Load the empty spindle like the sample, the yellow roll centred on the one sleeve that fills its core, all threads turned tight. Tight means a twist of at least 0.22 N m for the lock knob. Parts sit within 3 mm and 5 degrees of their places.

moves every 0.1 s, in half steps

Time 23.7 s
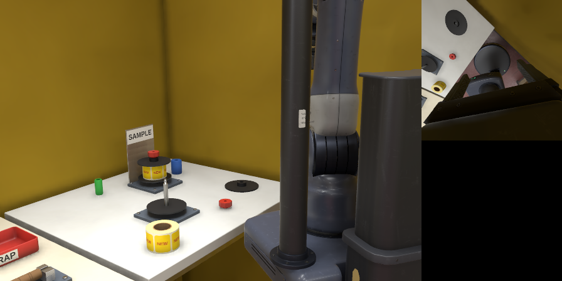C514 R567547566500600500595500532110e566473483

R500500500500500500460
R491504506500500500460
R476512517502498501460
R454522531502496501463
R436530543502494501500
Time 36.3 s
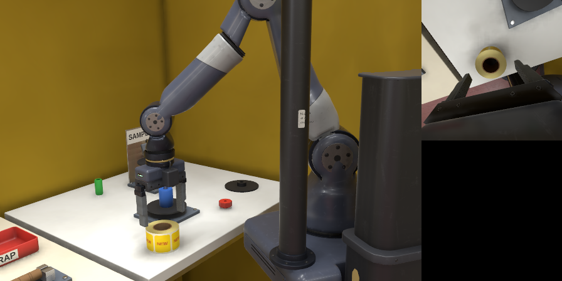C514 R470603493500600500568500573100e527482492

R495534504
R498544503
R502546501
R502540501
R500528500
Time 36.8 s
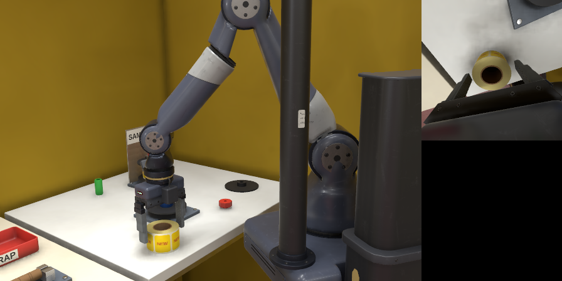C514 R469614493500600500568500573100e519486492

R502514501
hold
hold
R500498500500500500471
hold
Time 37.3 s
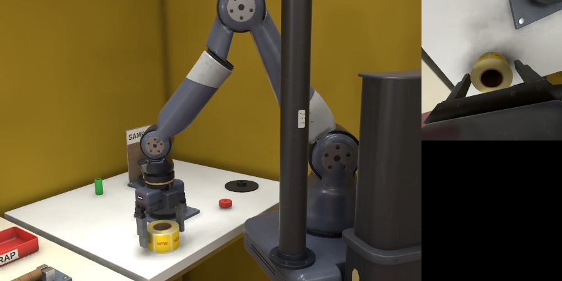C514 R469616493500600500568500573096e517487492

hold
hold
hold
hold
R502496501
R502478501499500502493
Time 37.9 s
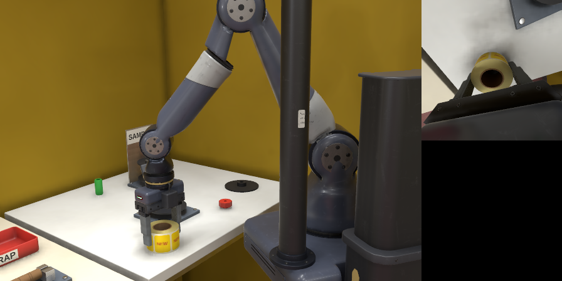C514 R469616493500600500568500573076e517487492

R502456504
R502432518
R499416536
R499418555
R498428574
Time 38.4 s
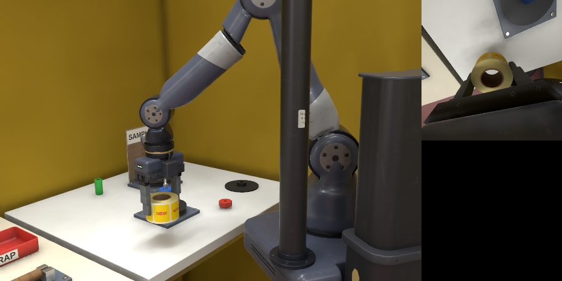C514 R469598500499600500568501573076e530480495

R496438587
R496446594
R496456597
R495460599
R496474594
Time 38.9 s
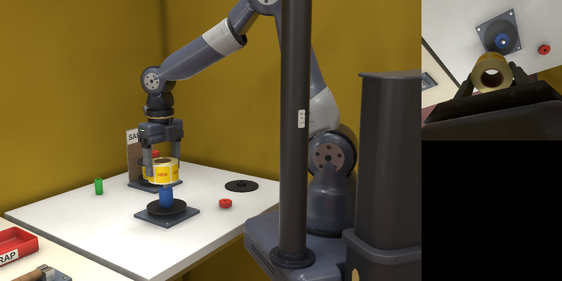C514 R467585524499600499568501573076e535479502

R497492585
R499512558
R500522524
R500514507
R502504501
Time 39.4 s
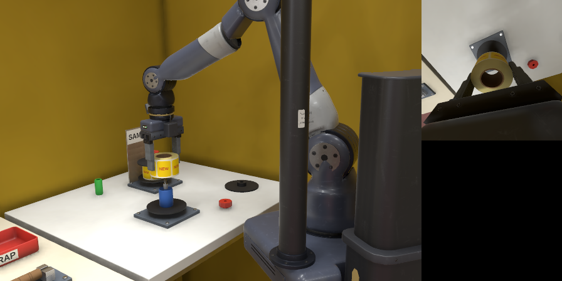C514 R466586539499600500568500573076e531482508

R503500499500500500500
hold
hold
hold
R501512498
R501530498
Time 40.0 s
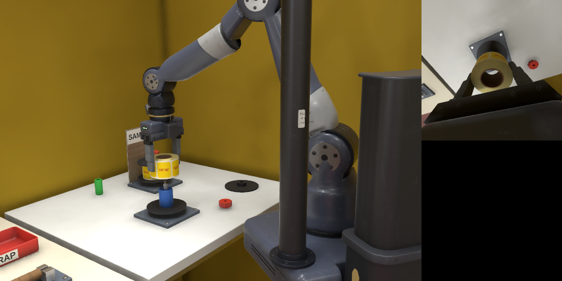C514 R466587539500600500568500573076e530482509

R503538499
R503538499
R503530499
R503522499
R503526499
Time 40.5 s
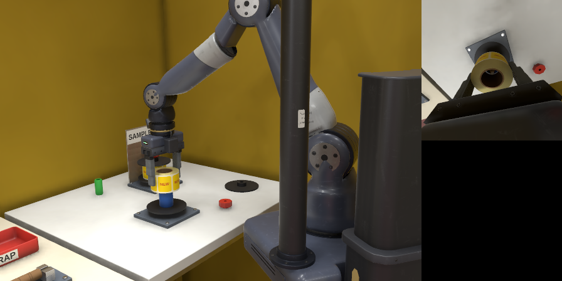C514 R466597539500600500568500573076e526485511

R503534499
R501540498
R501542498
R503530499
R503518499
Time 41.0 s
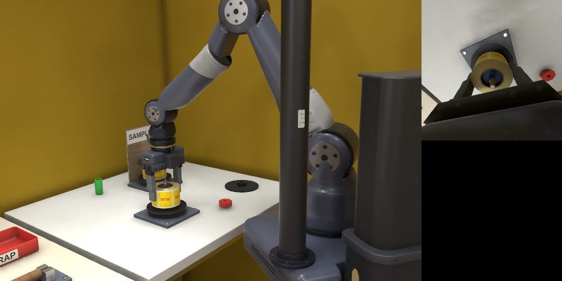C514 R466608539500600500568500573076e520488513

R503506499
hold
hold
R502500501500500500518
hold
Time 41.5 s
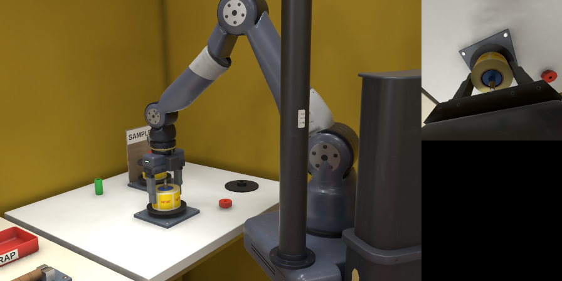C514 R466609539500600500568500573083e520489514

hold
hold
hold
hold
R501488498
R501468498
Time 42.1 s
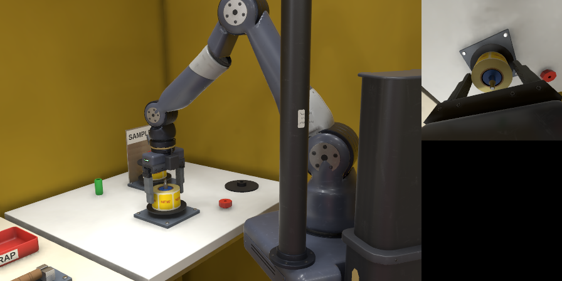C514 R466607539500600500568500573094e520489513

R507444505500500500460
R515420513500500500460
R531420529500500500462
R550436547
R566460563
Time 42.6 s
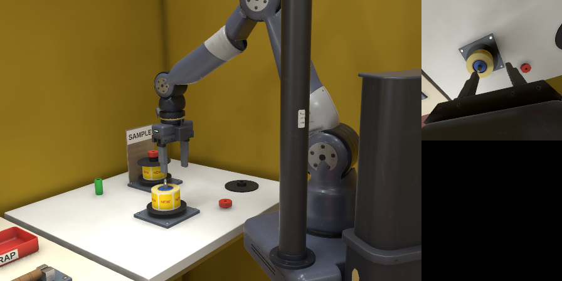C514 R472590545499600500568500573063e532482511

R573486570
R574506573
R574518573
R575524571
R573526570
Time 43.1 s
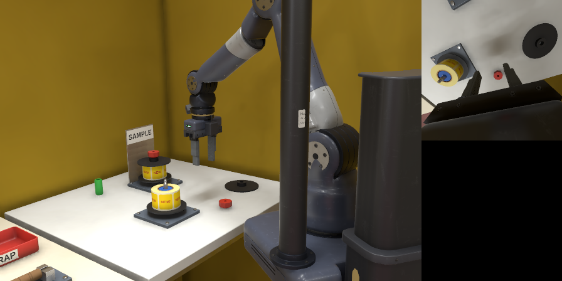C514 R492591565499600500568501573052e540481518

R575528571
R574528573
R572530572
R573534570
R568540564
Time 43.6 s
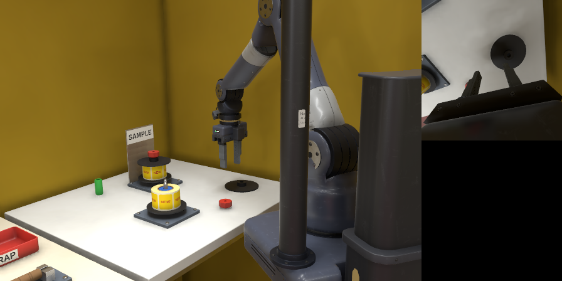C514 R514601587500600499568501573052e544485530

R556550556
R542550541
R522542520
R508526506
hold
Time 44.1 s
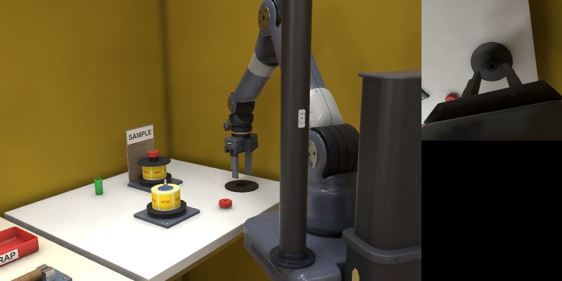C514 R521612595500600500568500573052e544491541

hold
R501498498
hold
R501508498
R500524500
R499534502
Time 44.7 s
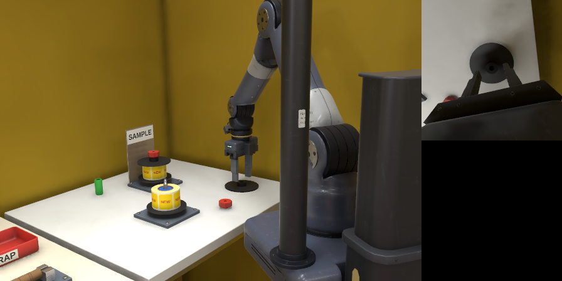C514 R521614595500600500568500573052e544492543

R499534502
R500522500
R501508498
hold
R501498498500500500470
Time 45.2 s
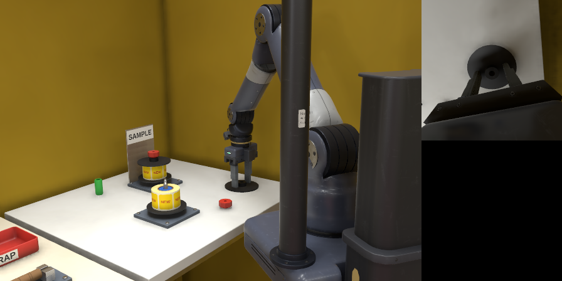C514 R521619595500600500568500573052e542495546

hold
hold
hold
hold
hold
R501496498
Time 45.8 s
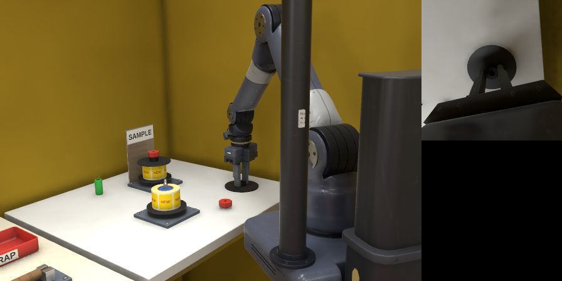C514 R521619595500600500568500573028e542495546

R499478497500500500491
R496456492
R477440474
R457434453
R443438439
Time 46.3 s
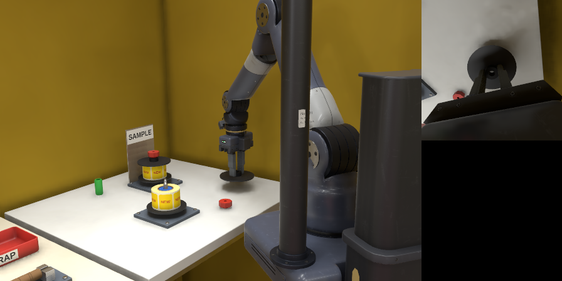C514 R516608590500600500568500573028e543488536

R434450430
R431460428
R429462424
R430462425
R429462424
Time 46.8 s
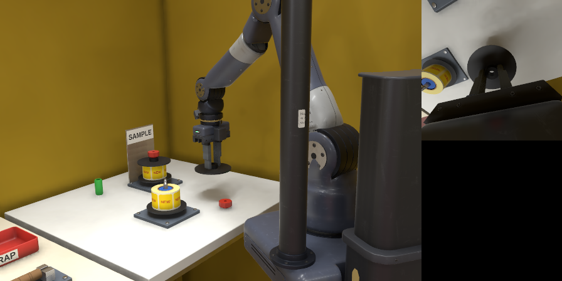C514 R496596570501600500568499573028e539482521

R427462426
R429464427
R427464426
R427468426
R431482428
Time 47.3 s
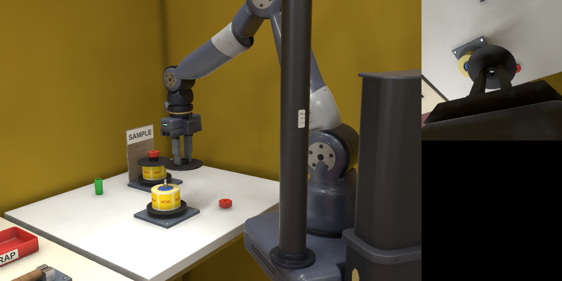C514 R476586549500600500568500573028e536480511

R439500436
R461516458
R482524480
R496518495
hold
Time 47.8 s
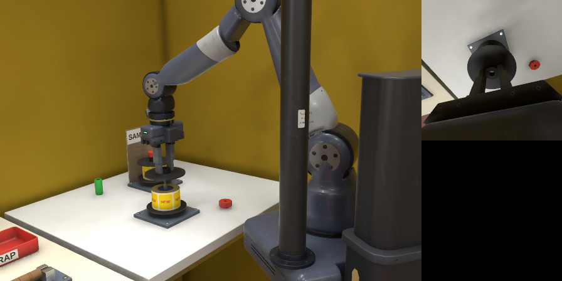C514 R466590539500600500568500573028e529483509

hold
hold
R502510501
R502522501
R502524501
R502522501
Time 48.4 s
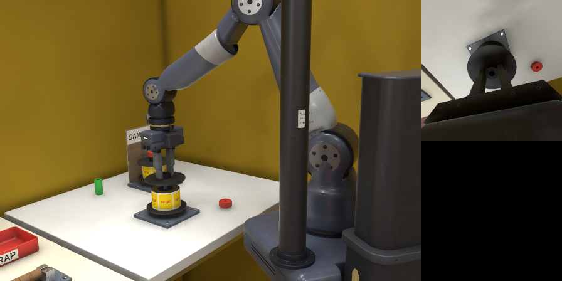C514 R466594539500600500568500573028e527484510

R502520501
R503522499
R503520499
R503518499
R503510499
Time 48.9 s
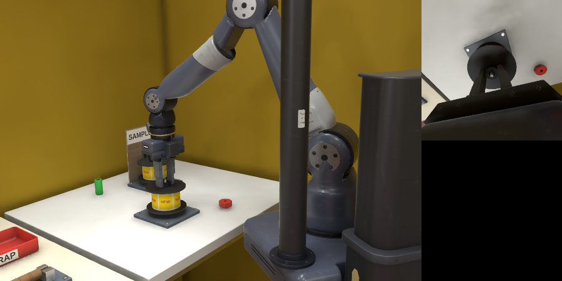C514 R466599539500600500568500573028e524486511

hold
hold
R502502501500500500518
hold
hold
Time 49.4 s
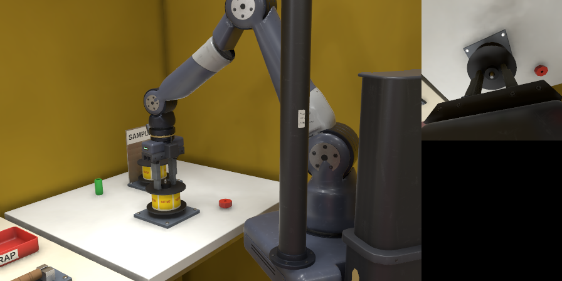C514 R466600539500600500568500573046e524486512

R503498499
R503488499500498500511
R503472499
R515458503501490503500
R538450509499474502500
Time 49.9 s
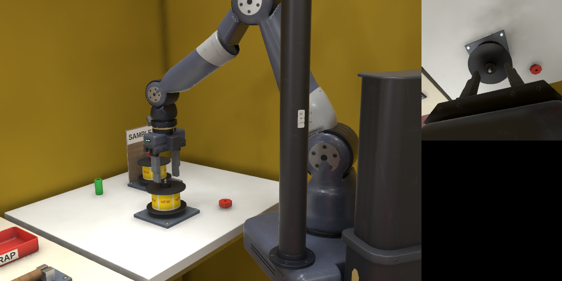C514 R469593540499600500563501578057e528484510

R561466518500456500500
R577498522500444500500
R583524524500436500500
R583538524501430498500
R583544524503430499500
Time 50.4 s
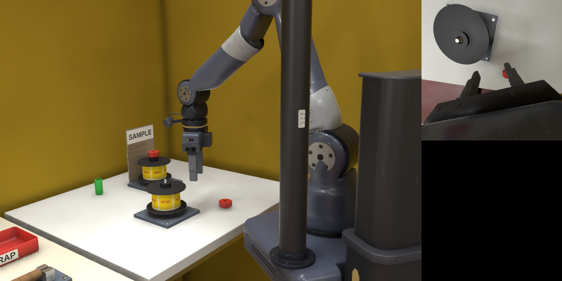C514 R490597546500600500510500600057e539479510

R582546522500432500500
R576544521500442500500
R570546519500452500500
R551540514501468498500
R529532508501486498500
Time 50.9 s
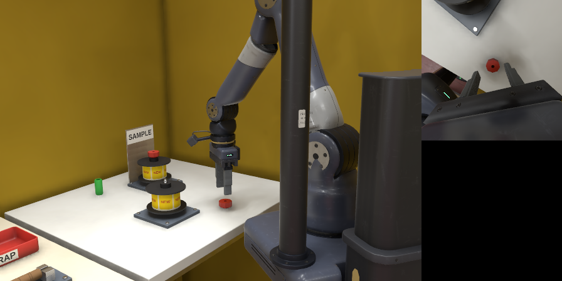C514 R507609551500600500467500594057e541480517

R513520502
R504508501
R502500501502500501500
hold
hold
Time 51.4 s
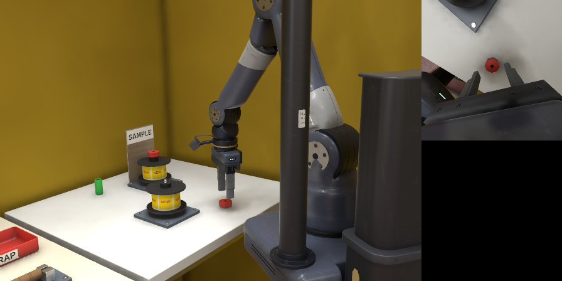C514 R508611552500600500466500594057e540481518

R500520500
R499538502500498500500
R499542502
R500534500500500500471
R500518500
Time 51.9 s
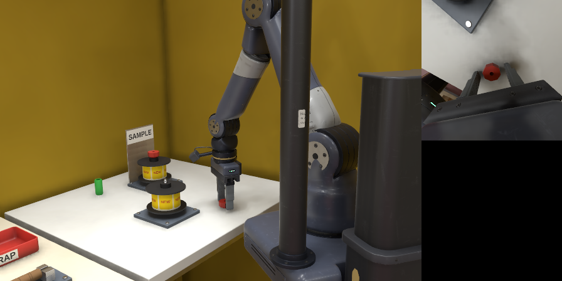C514 R507620552500600500466500594052e534485524

R500504500
hold
hold
hold
R503496499
R501480498
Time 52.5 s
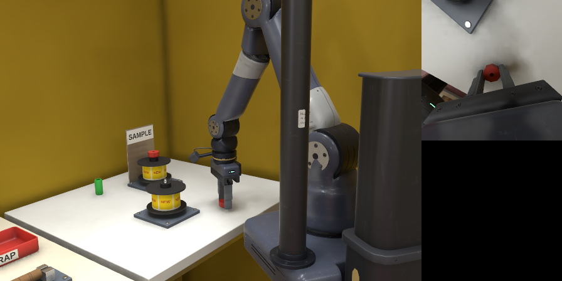C514 R507620552500600500466500594035e534486524

R497460498500494500490
R482440495500470500500
R466428489500442500500
R454428485500422500500
R448438484499412502500
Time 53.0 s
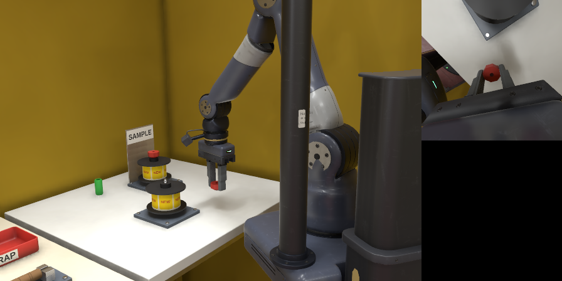C514 R500604550500600500432500573034e540480514

R445448484499410502500
R446452482500408500500
R446452482500406500500
R444452483499408502500
R442452482499408502500
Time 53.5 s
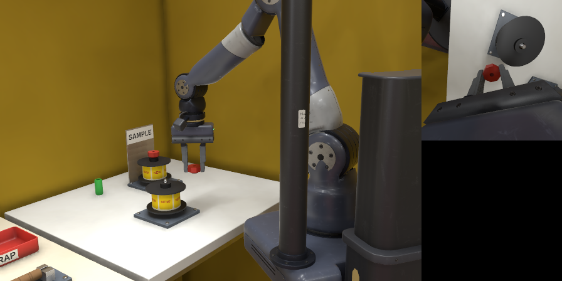C514 R484590545500600500400500495034e540479508

R440450481500408500500
R438450481500418500500
R438456481499434502500
R453476484499458502500
R472496491500484500500
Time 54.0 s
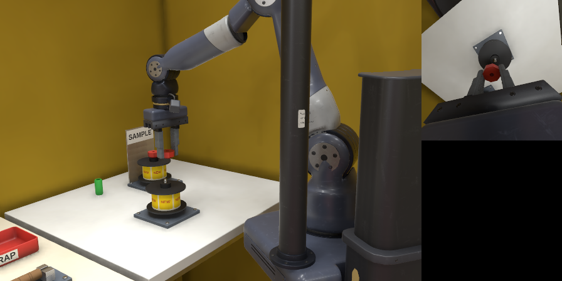C514 R468579540500600500425500434034e535480507

R491502496500496500500
R498500499
hold
hold
R503516499
R503532499
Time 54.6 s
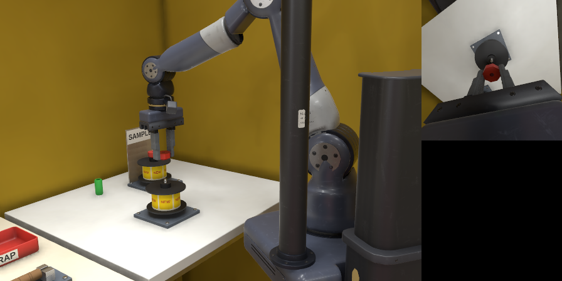C514 R466580539500600500427500432034e533481507

R503544499
R504548501
R503540499
R503526499
R503518499
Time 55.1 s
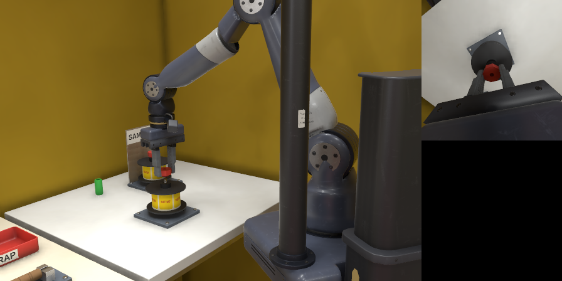C514 R467592539500600500426500432034e528483509

R503514499
R502512501
R502510501499506502500
R503506499500534500500
R503502499502566501500
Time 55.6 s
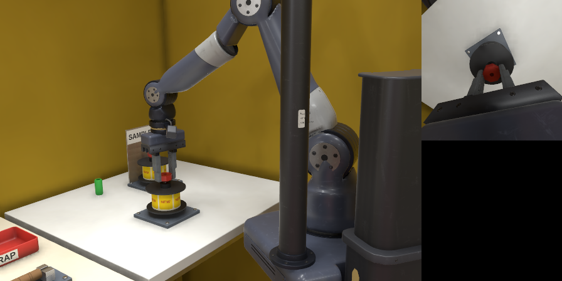C514 R467595539500600499419500441035e527484510

R503502499500588500500
R503502499500604500500
R503502499500608500500
R503502499501610498500
R503502499500610500500
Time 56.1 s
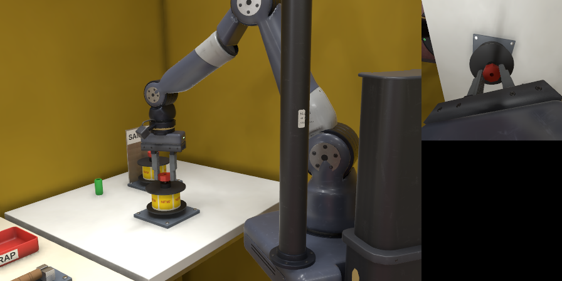C514 R466595539499600500405499531034e527484510

R503502499500608500500
R504502501498608499500
R504502501498612499500
R504502501498610499500
R503502499498608499500
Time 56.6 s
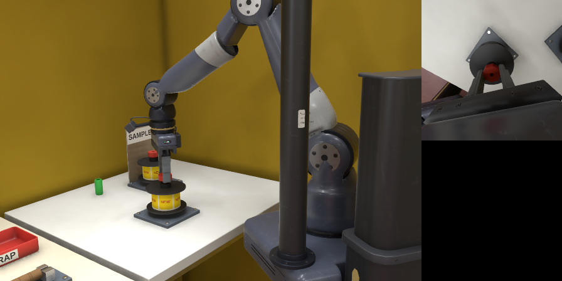C514 R466595539499600500478500598034e527484510

R503502499498610499500
R503502499498612499500
R503502499498612499500
R503502499498612499500
R504502498498612499500
